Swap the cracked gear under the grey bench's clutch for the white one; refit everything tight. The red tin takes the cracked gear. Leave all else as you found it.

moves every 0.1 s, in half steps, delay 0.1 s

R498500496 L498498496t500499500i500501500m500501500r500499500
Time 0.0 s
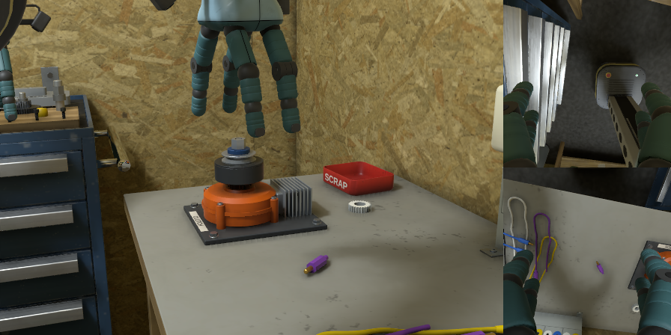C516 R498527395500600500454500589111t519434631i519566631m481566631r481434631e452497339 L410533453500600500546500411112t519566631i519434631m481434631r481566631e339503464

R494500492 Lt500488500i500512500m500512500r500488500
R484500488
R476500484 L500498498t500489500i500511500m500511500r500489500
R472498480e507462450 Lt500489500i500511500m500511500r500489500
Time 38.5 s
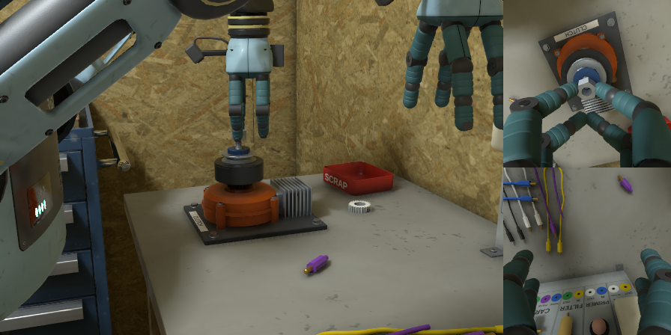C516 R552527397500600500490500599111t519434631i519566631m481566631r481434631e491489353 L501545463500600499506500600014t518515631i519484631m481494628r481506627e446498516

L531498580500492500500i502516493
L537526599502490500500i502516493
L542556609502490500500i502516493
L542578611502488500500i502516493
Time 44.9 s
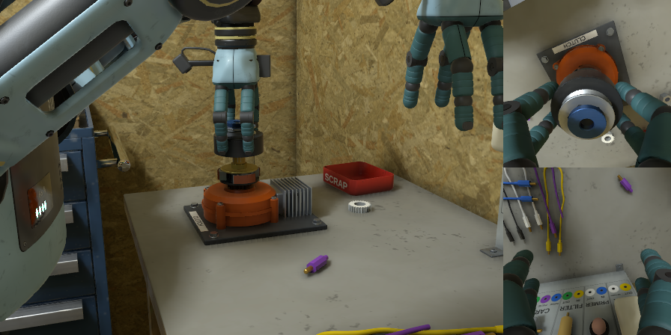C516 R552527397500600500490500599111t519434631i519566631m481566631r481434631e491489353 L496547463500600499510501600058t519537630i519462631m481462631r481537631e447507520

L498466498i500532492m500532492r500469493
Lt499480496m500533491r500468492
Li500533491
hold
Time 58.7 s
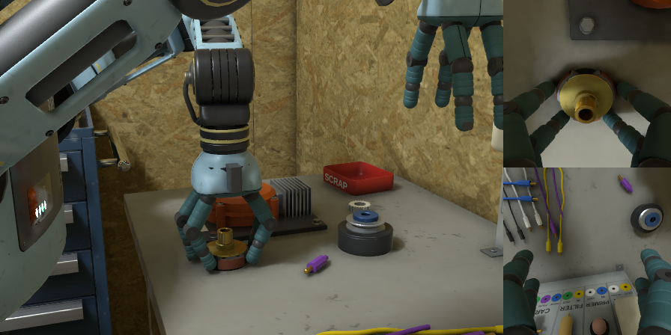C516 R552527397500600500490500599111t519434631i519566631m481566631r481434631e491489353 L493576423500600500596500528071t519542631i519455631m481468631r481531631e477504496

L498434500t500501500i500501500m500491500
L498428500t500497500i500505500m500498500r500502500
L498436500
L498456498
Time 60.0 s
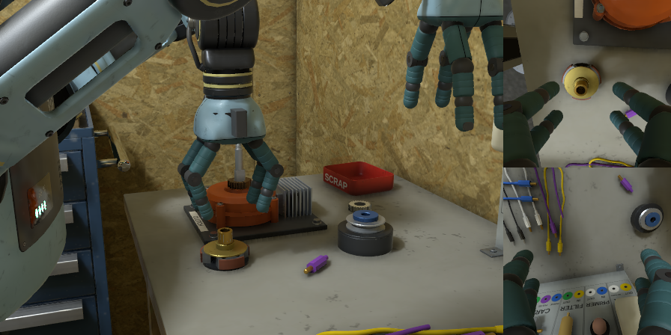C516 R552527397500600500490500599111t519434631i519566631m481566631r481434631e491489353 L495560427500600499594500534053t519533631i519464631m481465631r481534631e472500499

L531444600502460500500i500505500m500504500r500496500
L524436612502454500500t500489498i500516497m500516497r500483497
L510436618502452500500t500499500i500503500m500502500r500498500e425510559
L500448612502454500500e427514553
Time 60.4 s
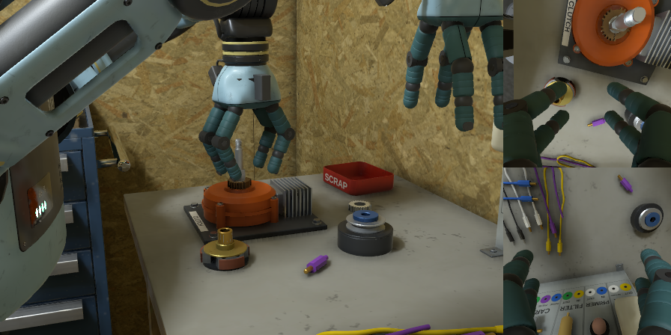C516 R552527397500600500490500599111t519434631i519566631m481566631r481434631e491489353 L500551443500600499584501554036t519527630i519474631m481474630r481525630e464502508

L493468598502460500500
L493508568502474500500
L495548540502484500500i500498500
L496578516
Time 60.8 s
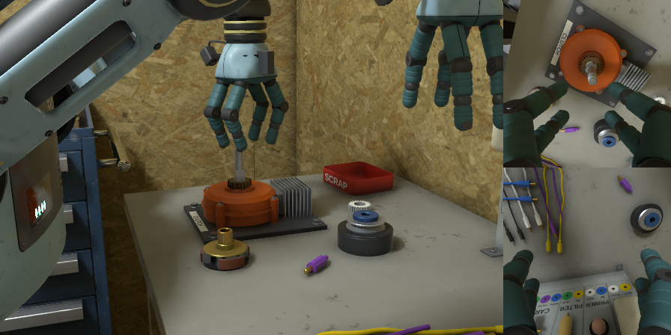C516 R552527398500600500490500599111t519434631i519566631m481566631r481434631e491489353 L499547458500600499572501570042t519530631i519471631m481471631r481529631e453505516

L496586504
L496574500
L496554498
L498532498
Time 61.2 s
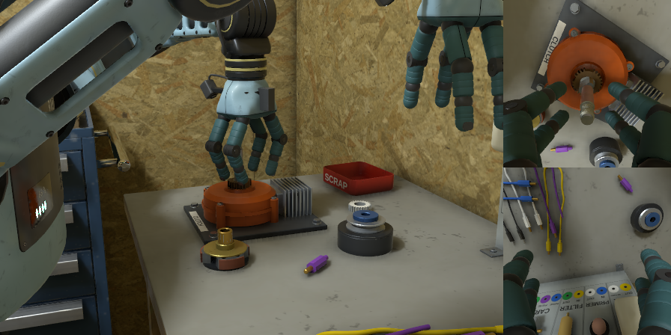C516 R552527397500600500490500599111t519434631i519566631m481566631r481434631e491489354 L499560459500600500570500571043t519530631i519470631m481471631r481529631e452510519

L498514498
hold
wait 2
Lt500494500i500506500m500506500r500494500
L500500498t500488500i500512500m500512500r500488500
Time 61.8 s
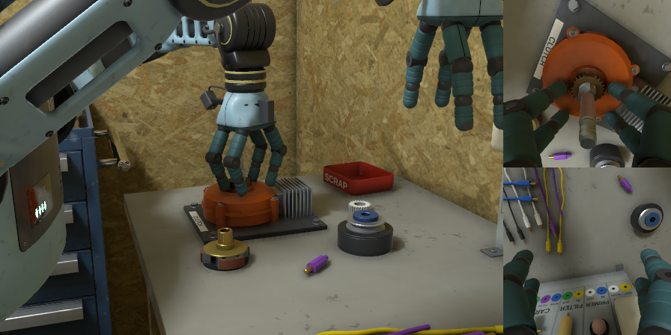C516 R552527397500600500490500599111t519434631i519566631m481566631r481434631e491489353 L499563459500600500570500571043t519530631i519470631m481471631r481529631e452512519

Li500512500m500512500
Lt500499500i500503499m500503499r500497500
Lt500495498i500511496m500508497r500493497
Lt500490496i500519493m500515494r500486494
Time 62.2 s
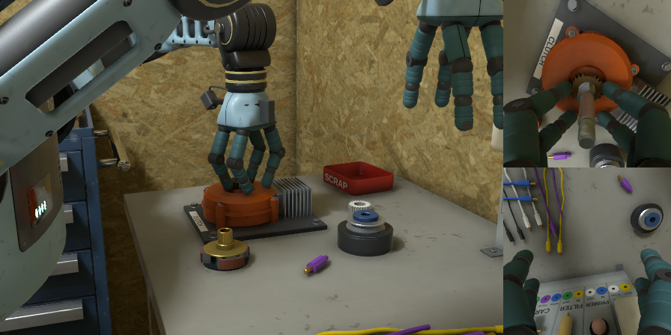C516 R552527397500600500490500599111t519434631i519566631m481566631r481434631e491489354 L499563459500600500570500571029t519522631i519477632m481481631r481519631e452512519

L500498498t500486495i500522491m500519492r500481492
L500496498m500514494r500486494
L500486498t500484495i500524491m500510496r500490496
L498472498m500507498
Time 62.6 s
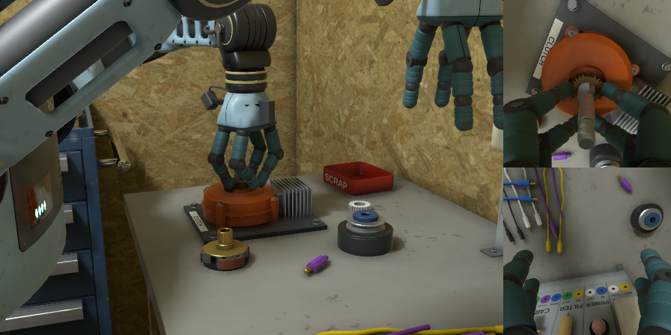C516 R552527398500600500490500599111t519434631i519566631m481566631r481434631e491489354 L499564459500600500570500571027t519521630i519478631m481494626r481507626e452512519

L498456498e498480494
L498440498
L498426496
L498416496
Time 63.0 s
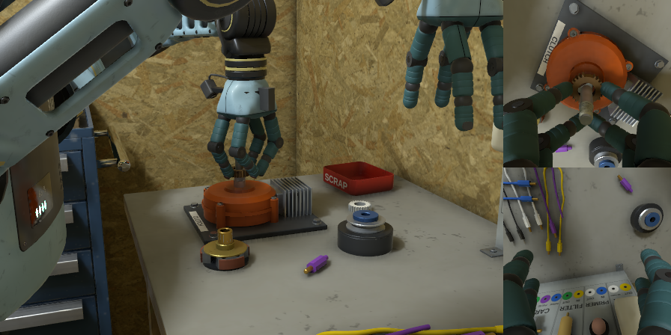C516 R552527398500600500490500599111t519434631i519566631m481566631r481434631e491489353 L499558459500600500570500571027t519521630i519478631m481494626r481506626e452509519

L498422498
L498436498
L498460498
hold
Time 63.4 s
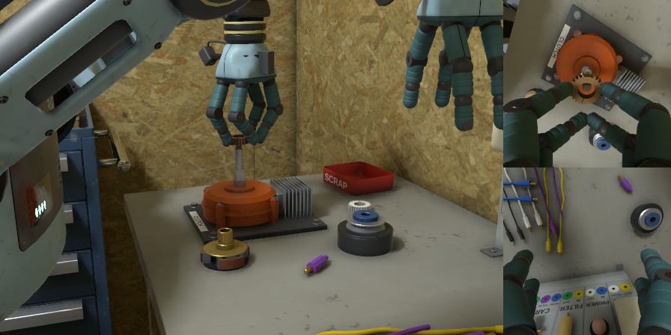C516 R552527397500600500490500599111t519434631i519566631m481566631r481434631e491489353 L499546459500600500570500571027t519521630i519478631m481495627r481506626e452505517

hold
hold
hold
L508492506500494500500
L520486516500486500500
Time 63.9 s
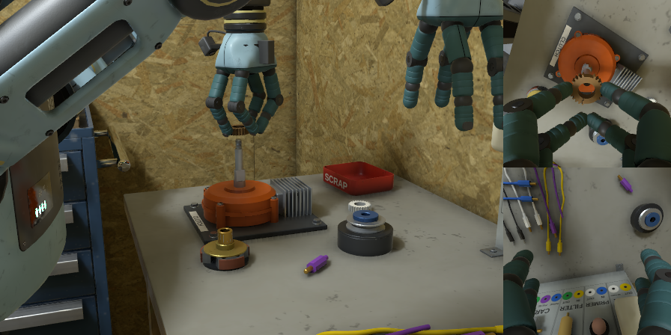C516 R552527397500600500490500599111t519434631i519566631m481566631r481434631e491489353 L499543459500600500570500571027t519521630i519478631m481495627r481506626e452505517

L539478535500472500500
L557478551500460500500
L577496569500448500500e512498494
L591520581502438500500
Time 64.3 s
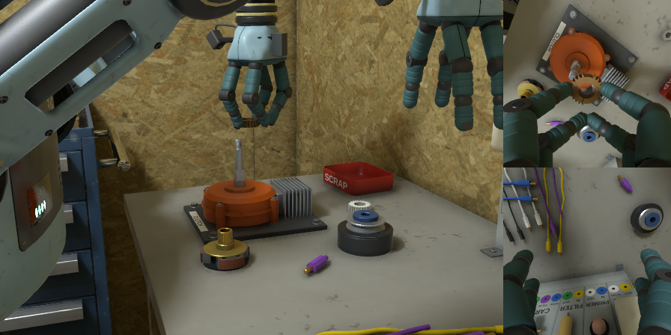C516 R552527397500600500490500599111t519434631i519566631m481566631r481434631e491489353 L505540464500600499561501579027t519521630i519478631m481495627r481506626e452504516

L599542591502432500500
L603554595502428498500
L605560596502428498500
L605564596502428498500
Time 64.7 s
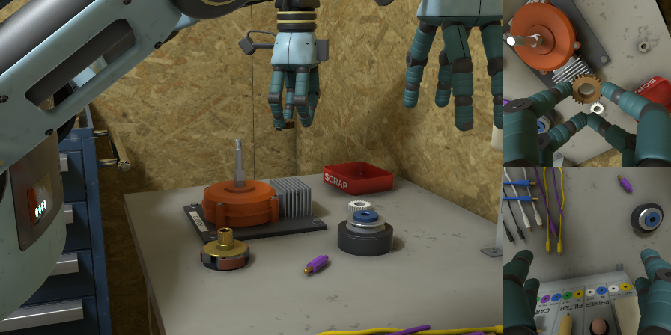C516 R552527397500600500490500599111t519434631i519566631m481566631r481434631e491489353 L520545477499600499530502595027t519521630i519478631m481495627r481506626e456506515

L605564596504428498500
L603564595504428498500
L595558587504432498500
L585552577504440496500
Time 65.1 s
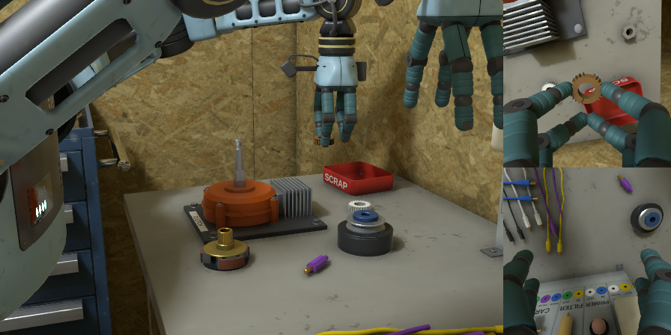C516 R552527397500600500490500599111t519434631i519566631m481566631r481434631e491489353 L538555493498600499490501600027t519521630i519478631m481495627r481506626e464509511

L567540561504454496500
L547528543502468496500
L526516524502480498500
hold
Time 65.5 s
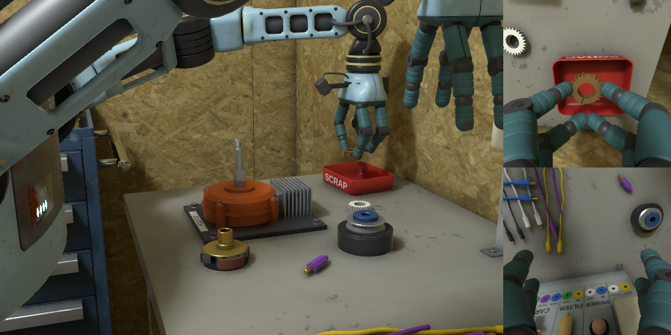C516 R552527398500600500490500599111t519434631i519566631m481566631r481434631e491489353 L550563504499600499462500593027t519521630i519478631m481495627r481506626e473513505

L502502502502496498500
hold
hold
hold
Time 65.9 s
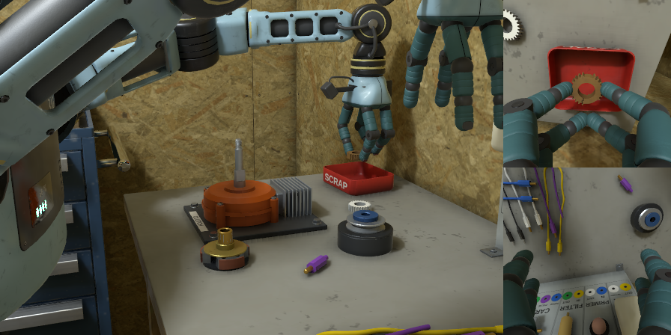C516 R552527397500600500490500599111t519434631i519566631m481566631r481434631e491489353 L552564505500600500458500591027t519521630i519478631m481495627r481506626e475513504

L494510500500504500500t499486495i501525490m500507496r500493497
L490524502500506500500
L488546502500506500500
L492560500
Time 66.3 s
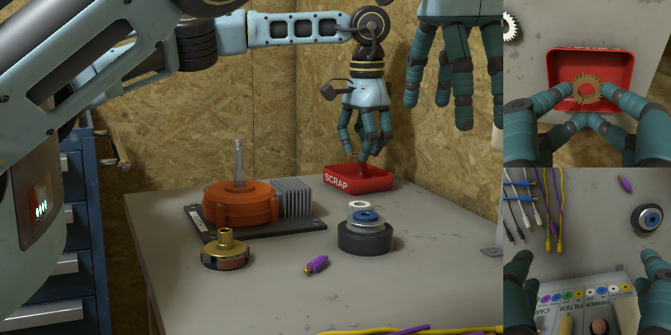C516 R552527397500600500490500599111t519434631i519566631m481566631r481434631e491489353 L551565506500600500460500592027t518521630i519478631m481495626r481507626e474514505

L494558498
L496546498500502500500e504512500
L498526498
hold
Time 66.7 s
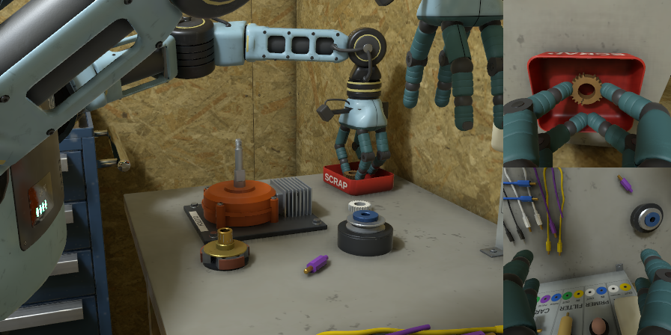C516 R552527398500600500490500599111t519434631i519566631m481566631r481434631e491489353 L550575506500600500461500592027t518521630i519478631m481495626r481507626e473517506

L498502498
hold
hold
Lt500493498i500513496m500503498r500496498
Lt500501500i500501500m500499500r500499500
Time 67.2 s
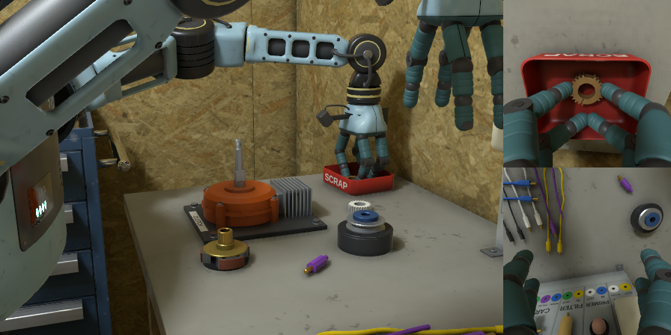C516 R552527397500600500490500599111t519434631i519566631m481566631r481434631e491489353 L550576506500600500462500592027t518521630i519478631m481495626r481507626e474517506

Lt500502500i500498500m500498500r500502500
L498496496t500504500i500495500m500496500r500504500
L498486496t500507500i500492500m500486502r500514502
L498472496t500508500i500492500m500483503r500516503
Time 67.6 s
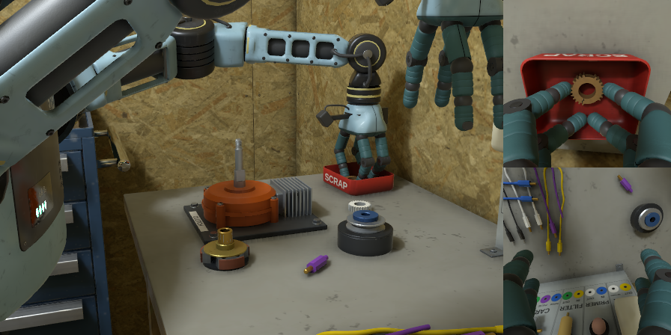C516 R552527398500600500490500599111t519434631i519566631m481566631r481434631e491489353 L550576506500600500462500592033t518525630i519475631m481491627r481509626e474517506

L498452488500508500500t500503501i500497500m500484504r500515504
L496438474500520498500m500489503r500511503
L493436446500542498500i500502500
L491442418500564496500m500496501r500504501
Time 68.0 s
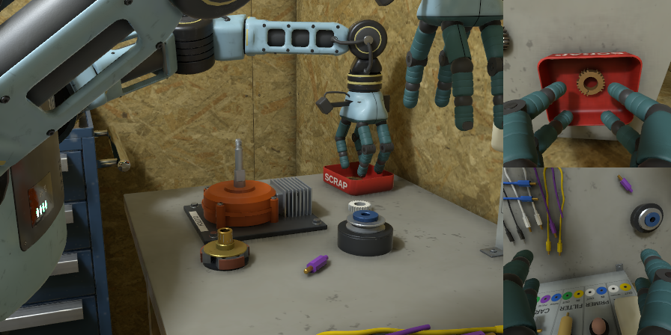C516 R552527398500600500490500599111t519434631i519566631m481566631r481434631e491489353 L550569504500600499467501595043t518529631i519470631m481475631r481525630e473515506

L488458396498582496500t501499500i500501500
L488476386498592496500
L488500384498596496500r500501500
L488520386500594496500
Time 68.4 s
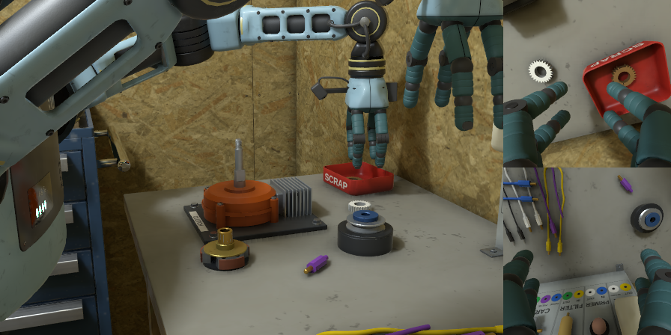C516 R552527397500600500490500599111t519434631i519566631m481566631r481434631e491489353 L549563486502600498518501598041t519528631i519471631m481472631r481528631e473511505

L488536396500584496500
L491546412500570496500
L493544440498548496500
L496540466
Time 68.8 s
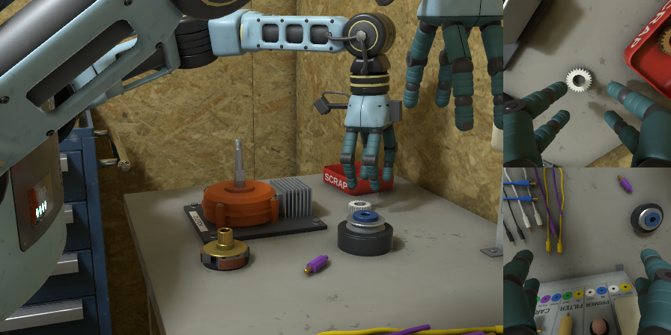C516 R552527397500600500490500599111t519434631i519566631m481566631r481434631e491489353 L547570471504600498557500582041t519528631i519471631m481472631r481528631e475513503

L496524484498512498500
hold
hold
L498500498
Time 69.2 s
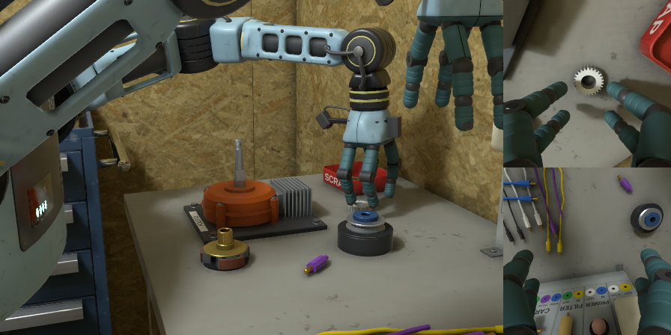C516 R552527397500600500490500599111t519434631i519566631m481566631r481434631e491489353 L547573469504600497561500579041t519528631i519471631m481472631r481528631e475514504

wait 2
L500506500t500503500i500498500m500497500r500503500
L500516502
L500524502
L498524502e504506498
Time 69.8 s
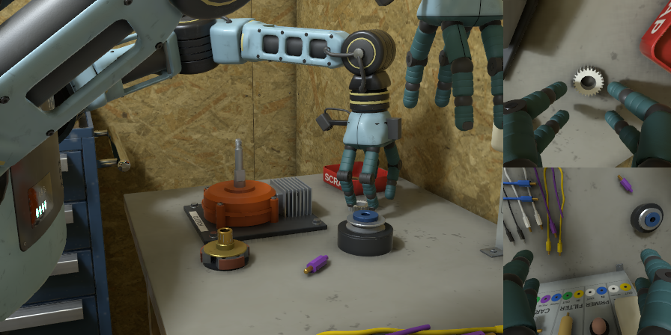C516 R552527397500600500490500599111t519434631i519566631m481566631r481434631e491489353 L547574470504600496561500579044t519531631i519470631m481470631r481530631e476515504

L498518500e504500496
hold
hold
hold
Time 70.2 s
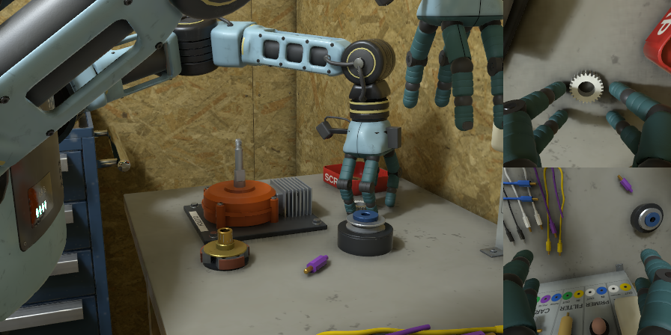C516 R552527397500600500490500599111t519434631i519566631m481566631r481434631e491489353 L547577470504600497561500579045t519531631i519470631m481469631r481531631e476515504

Li500499500
Lt499500500
Lt500488500i500512500m500512500r500488500
hold
L498502498t500488500i500512500m500512500r500488500
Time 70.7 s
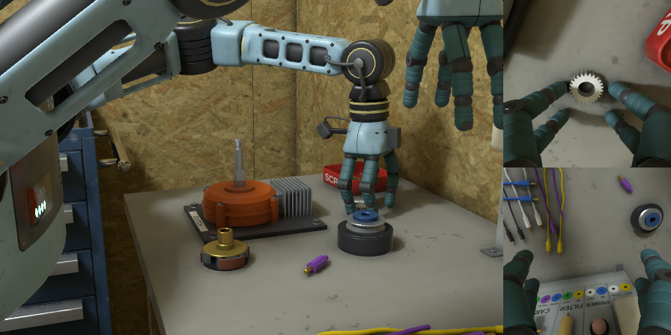C516 R552527397500600500490500599111t519434631i519566631m481566631r481434631e491489353 L548577470504600497561500579038t519528631i519473631m481474631r481527631e476515503

Lt500497499i500504499m500505499r500496499
Lt500493497i500511496m500510496r500491496
Lt500488495i500519492m500516493r500484493
Lt500486495i500521492m500517493r500483493
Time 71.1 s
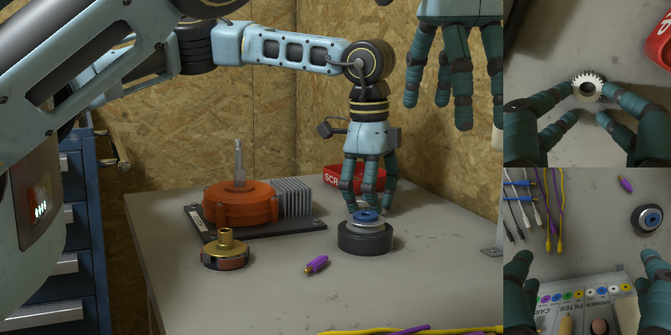C516 R552527397500600500490500599111t519434631i519566631m481566631r481434631e491489353 L547577470504600497561500579028t519522631i519478631m481485629r481516629e476515503

Lt500486496i500522492m500513495r500487495
L498494498m500506498
L496480498r500495498
L486458492500502500500i500522492
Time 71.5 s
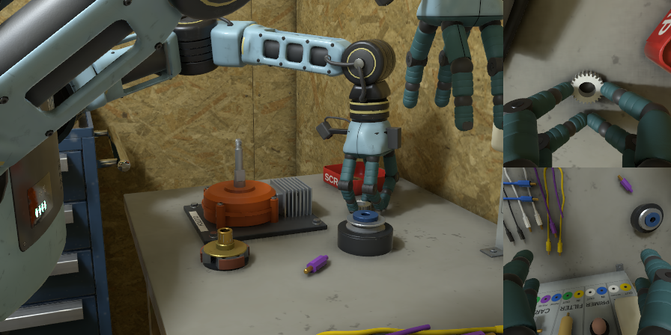C516 R552527397500600500490500599111t519434631i519566631m481566631r481434631e491489353 L547577470504600497561500579027t519521630i519478630m481494626r481506626e476515503

L468432484500506500500
L450408477500510500500
L434388469500512500500
L425376465500514500500
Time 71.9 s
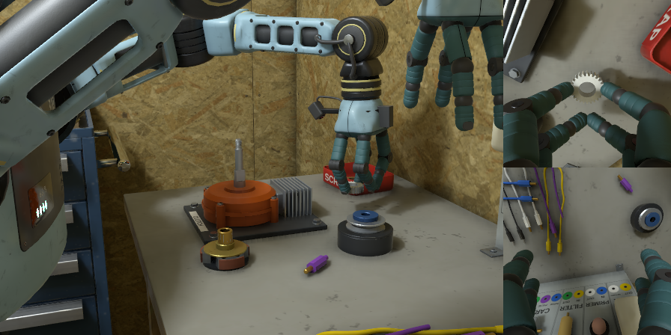C516 R552527397500600500490500599111t519434631i519566631m481566631r481434631e491489353 L543566468504600496564500577027t519521630i519478630m481494626r481507626e473512505

L419370461500516502500
L413376463502516502500
L407388463500518502500
L394418470500520502500e452472521
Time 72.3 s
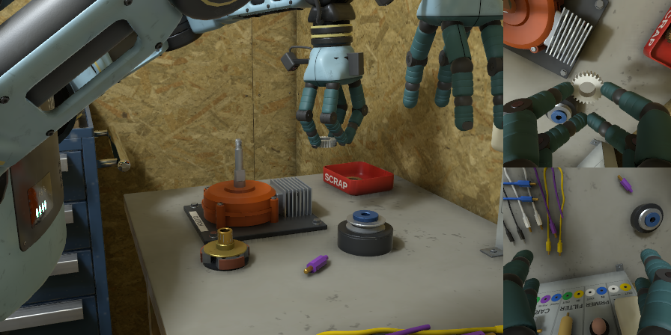C516 R552527397500600500490500599111t519434631i519566631m481566631r481434631e491489353 L530546462504600496570500572027t519521630i519478630m481494626r481507626e467505508

L376456478500522502500
L366490486500524502500
L368512492500524502500
L392522494500520502500
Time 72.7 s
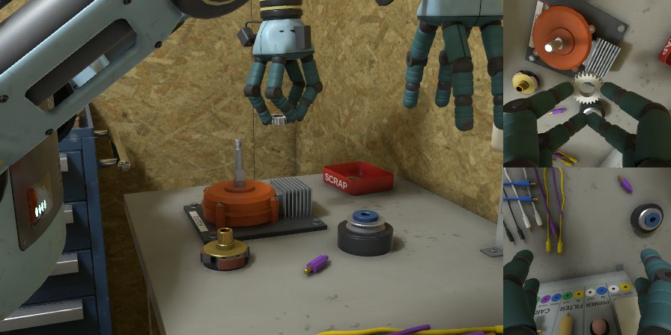C516 R552527397500600500490500599111t519434631i519566631m481566631r481434631e491489353 L511539459504600496578499563027t519521630i519478630m481494626r481507626e458502513

L424526495
L456520495500508504500
L478512496
hold
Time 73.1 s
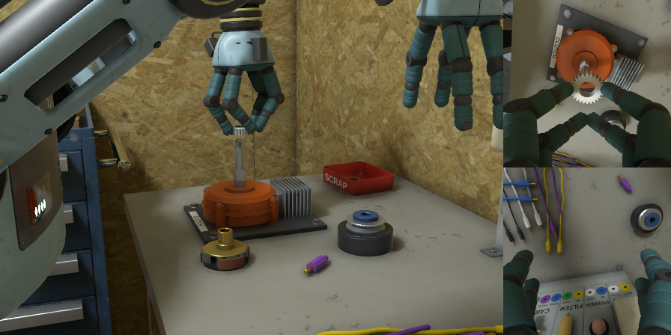C516 R552527397500600500490500599111t519434631i519566631m481566631r481434631e491489353 L499543459503600496582500557027t519521630i519478630m481494626r481507626e450506518

hold
hold
L498512498t500484495i500526490m500509496r500491496
L500526498t500478491i500533484m500516490r500484491
L498548498i500534483m500517490r500483490
